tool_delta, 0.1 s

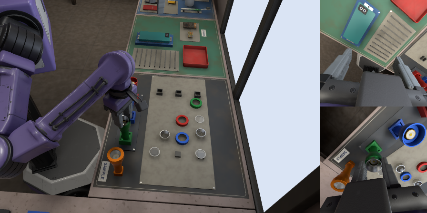R -90 593 462, 0 100 0, 54 0 84, 35. L 5 491 1020, 0 100 0, 35 0 -94, 94. Base. Camera 722, 3 75 66, 100 -4 0

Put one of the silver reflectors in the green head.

R500500500500500500522 L500500500 B500500500
